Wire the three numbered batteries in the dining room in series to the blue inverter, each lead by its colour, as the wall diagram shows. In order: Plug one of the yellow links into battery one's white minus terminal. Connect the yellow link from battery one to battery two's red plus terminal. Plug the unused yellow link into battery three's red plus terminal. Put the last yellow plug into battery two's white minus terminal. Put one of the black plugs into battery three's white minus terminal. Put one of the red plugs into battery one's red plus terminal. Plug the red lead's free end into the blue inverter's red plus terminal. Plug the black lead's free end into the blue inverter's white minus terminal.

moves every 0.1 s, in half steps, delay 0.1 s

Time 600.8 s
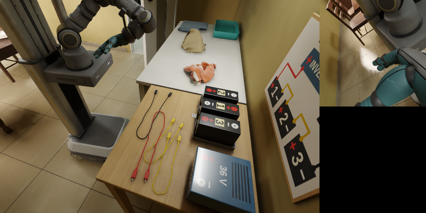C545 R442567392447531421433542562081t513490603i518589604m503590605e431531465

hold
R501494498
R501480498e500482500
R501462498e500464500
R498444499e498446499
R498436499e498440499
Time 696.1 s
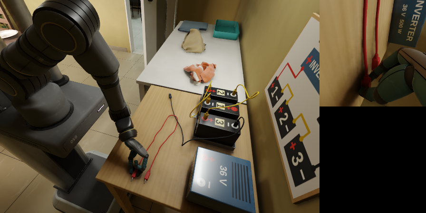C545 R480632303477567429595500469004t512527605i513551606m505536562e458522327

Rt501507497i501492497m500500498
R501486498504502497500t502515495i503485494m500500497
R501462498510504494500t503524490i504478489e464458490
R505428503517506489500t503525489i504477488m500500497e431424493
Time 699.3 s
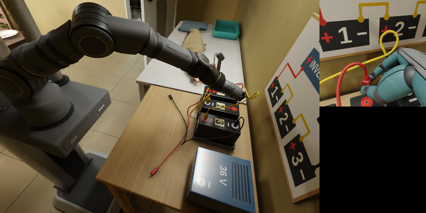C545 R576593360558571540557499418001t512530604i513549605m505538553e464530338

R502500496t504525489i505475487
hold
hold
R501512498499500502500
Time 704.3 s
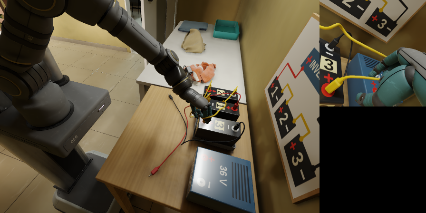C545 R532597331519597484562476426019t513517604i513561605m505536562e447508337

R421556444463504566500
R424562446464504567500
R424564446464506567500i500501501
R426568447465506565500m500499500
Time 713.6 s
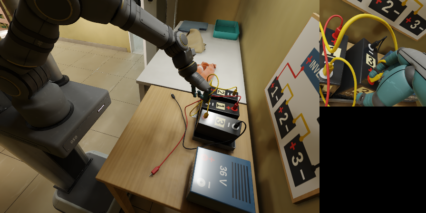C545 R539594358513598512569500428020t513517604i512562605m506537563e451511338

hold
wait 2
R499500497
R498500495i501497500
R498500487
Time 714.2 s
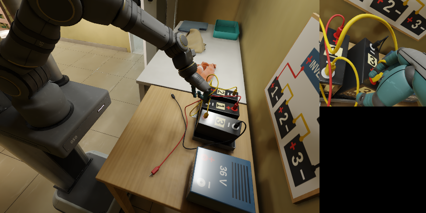C545 R539595358513598512569500428020t513517604i512562605m506537563e451512338

R498500483
R497502480i502498500
R497502480
R498504478
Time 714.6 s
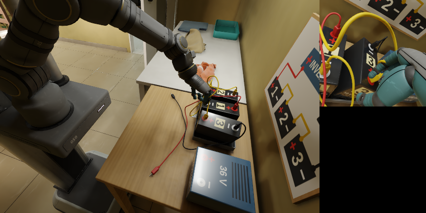C545 R539595356513598512570500428019t513517604i513560605m506537563e451512337

R499506477
R501508476i500500501
R502508479i499501501
R504508480
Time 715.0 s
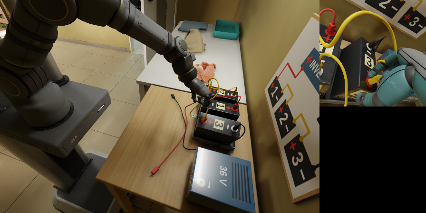C545 R538596353513598512570500428019t513517604i514560606m506537563e450511336

R502508479
R501508480i499501500
R501506485i499502499
R501504489
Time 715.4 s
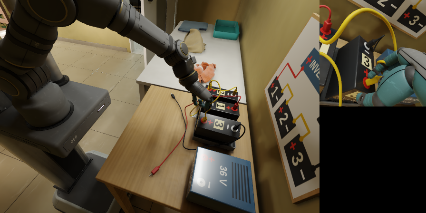C545 R539597350513598512570499428019t513517604i513560606m506537563e450511335

hold
Ri499502500
Ri499502500
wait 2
Ri505514500
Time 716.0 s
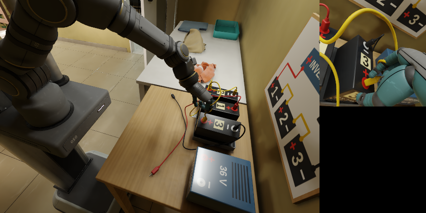C545 R539598349513598512570499428020t513517604i512562605m506537563e451512335

Ri505513501
Ri505519499
Ri504518497
Ri502518496
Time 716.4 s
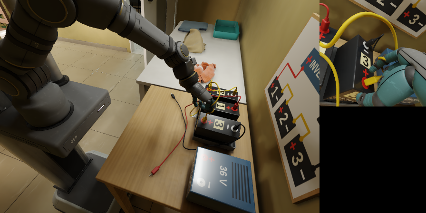C545 R539598349513598512570499428026t513517604i517574606m506537563e451512335

Ri502518495
Ri502518493
Ri502517492
Ri502517491
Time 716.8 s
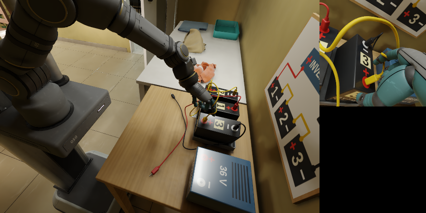C545 R539598349513598512570500428035t513517604i518592602m506537563e451512335

Ri503515491
Ri503513492
hold
hold
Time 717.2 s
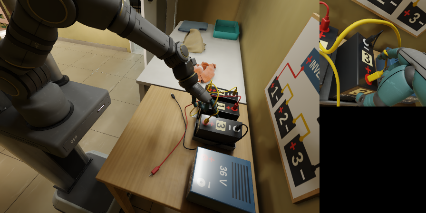C545 R539598349512598512569500428042t513517604i518605596m506537563e451512335

hold
R497496496
R493498496
R487498495
R483500493
R480500491
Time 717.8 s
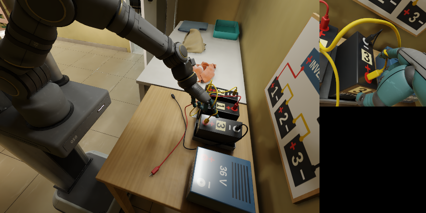C545 R538599349513598512570500428042t513517604i519608594m506537563e450511335

R478500491
R476500490
R477500488
R481498490
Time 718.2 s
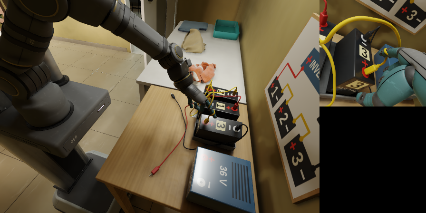C545 R534599348513598512570499428044t513517604i521610592m506537563e447509335

R487498491
R492498494
R496498495
hold
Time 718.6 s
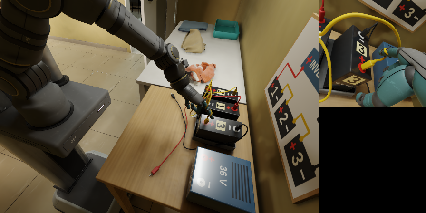C545 R532599347513598512570499429044t513517604i522611592m506537563e446508334

hold
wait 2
R504498500
R510496503
R516496504
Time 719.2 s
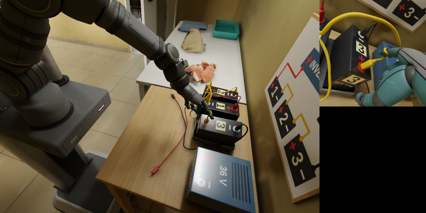C545 R532599347513598512570500429044t513517604i522611592m506537563e446508334

R518494505
R520496506
R518496505
R512496502
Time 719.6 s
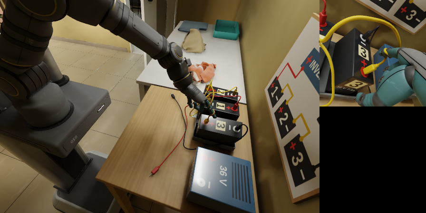C545 R535598348513598512570500428044t513517604i521610592m506537563e447509334

hold
hold
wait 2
Ri500495503
Ri499489507
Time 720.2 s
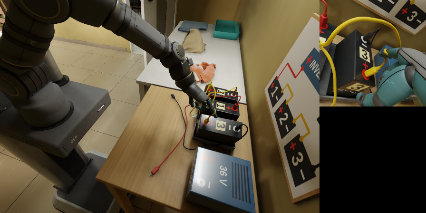C545 R536598348513598512570500428043t513517604i520609593m506537563e448510334

Ri499483509
R501498498i499483508
Ri501482506
Ri502481505
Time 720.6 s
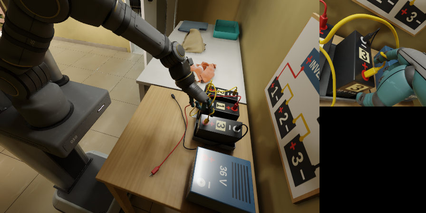C545 R536598348513598512570499428034t513517604i519591603m506537563e448510334

Ri502481503
Ri501481501
Ri500481500
Ri499482498
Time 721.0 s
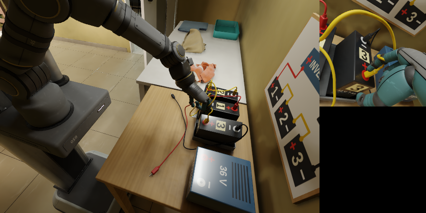C545 R536598348513598512570499428023t513517604i521568607m506537563e448510334

Ri498482496
Ri497483495
Ri498483493
Ri498484492
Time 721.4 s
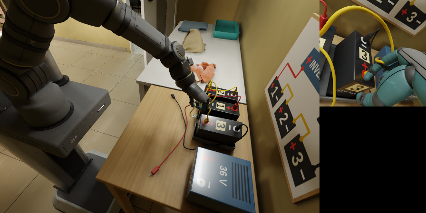C545 R536598348513598512570499428012t513517604i518547603m506537563e448510334

Ri498486491
Ri498490492
Ri499493493
Ri500495494
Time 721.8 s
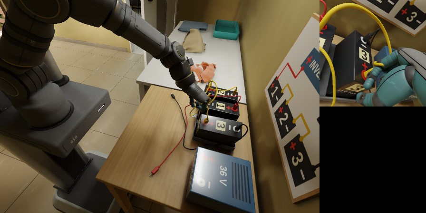C545 R536598348513598512570500428004t513517604i516531593m506537563e448510334

Ri500497494
Ri500497495
Ri500498495
Ri500498495
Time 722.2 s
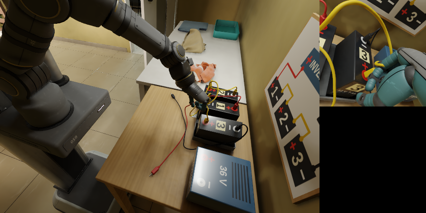C545 R536598348513598512570500428002t513517604i516527586m506537563e448510334

R497500494498494499500i500499495
R495502488497488496500i499499495
R491504479496480495500i499499495
R487506473497474494500i500499495
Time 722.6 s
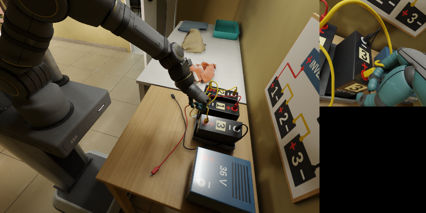C545 R536598347513598511572498431002t513517604i516526581m506537563e448509334

R485508469497470494500i500500495
R483508468495468493500i500500495
R484508467495468493500i500500495
R483508468495468493500i500500495
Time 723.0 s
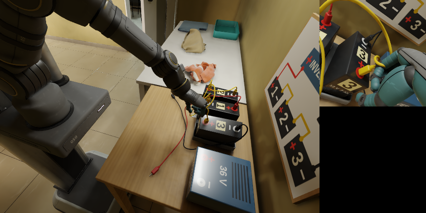C545 R533599342516598511584493446002t513517604i516525574m506537563e444506332

R485508465495468493500i500501495
R487508466495466493500i500501495
R494508469495462493500i500501495
R501508473493458492500i501502495
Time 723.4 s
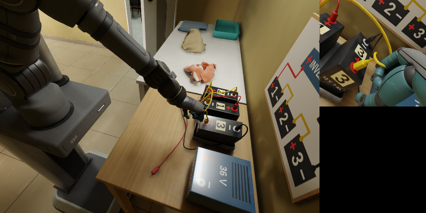C545 R531601337518598511592487463002t513517604i516526567m506537563e441505329

R510506476493456492500i501502496
R516504479494456490500i501502496
R520500479494456490500i500502496
R522500480492456489500
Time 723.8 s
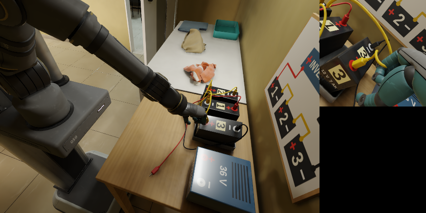C545 R533602334520597512597482487003t513517604i517529562m506537563e441508318

R522500480492454489500
R524500481492454489500
R524500481493456487500
R522500480495456488500
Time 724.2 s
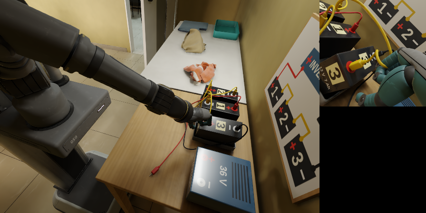C545 R536602331522597512597477509004t513517604i517530560m506537563e441514308

R521500482494456490500
R522500484494456490500
R523500492492456489500
R522500496492456489500
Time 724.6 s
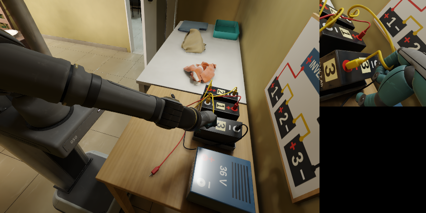C545 R540602329524596514590472534004t513517604i517530560m506537563e440523297

R522498501492456489500
R522498505494456490500
R524496510494456490500
R523496512494456490500
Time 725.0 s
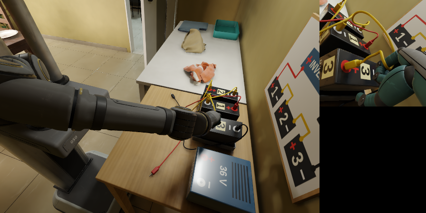C545 R544602329526595516577469556004t513517604i517530560m506537563e442533291

R523496512492456489500
R523496512492456489500
R523496512492456489500
R523496512494456490500
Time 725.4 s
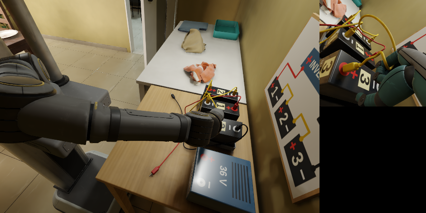C545 R547601331527594519559468574004t513517604i517530560m506537563e446542291

R523496512494456490500
R523496512494458490500
R521496511493462492500
R516498508495470493500
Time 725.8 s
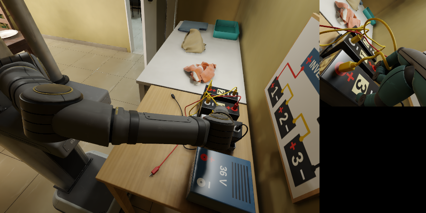C545 R551600333527594522537468587004t513517604i517530560m506537563e454549296

R511498506496480495500
hold
hold
hold
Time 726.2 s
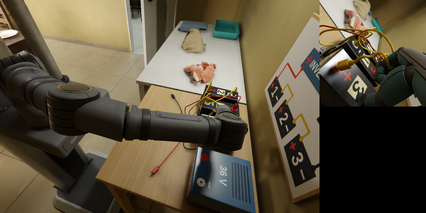C545 R553600334527593523526470592004t513517604i517530560m506537563e459553303

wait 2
Ri500500501
Rt500497501i500499513m499500504
Rt500488502i501513536m499502519
Rt500479501i501537545m498521537
Rt500477499i501555532m498548538
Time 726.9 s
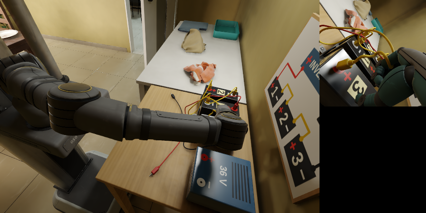C545 R553600334527593523526470592006t513514605i517529574m505536568e459553303

Rt500483497i500550510m499551524
Ri500530498m500530508
Ri500516495m500516500
Ri500511496
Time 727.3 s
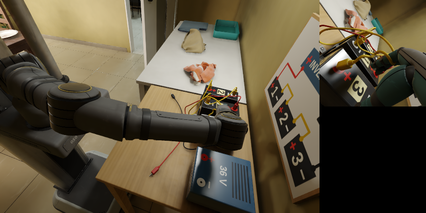C545 R553600334527593523526470592080t513491604i518584606m503584606e459553303

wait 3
Ri500499500
Ri500497501
Ri500497501
Ri500497501
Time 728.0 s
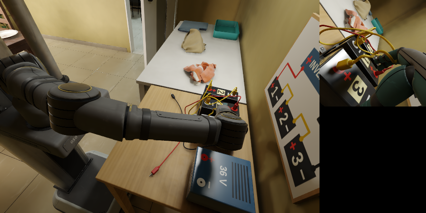C545 R553600334527593523526470592081t513490603i518592603m503590606e459553303

Ri500497501m501500499
hold
Ri500498501
hold
Ri500498500
Ri500497500
R500500500i500497500
R503508504i500497501
R504516509i500496501
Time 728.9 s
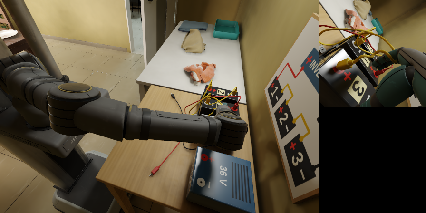C545 R553600334527593523526470592081t513490603i518586604m504590605e459553303

R506526514i500495501
R508530515501502498500i500495501
R508532515i500496501
R507532513i500496501
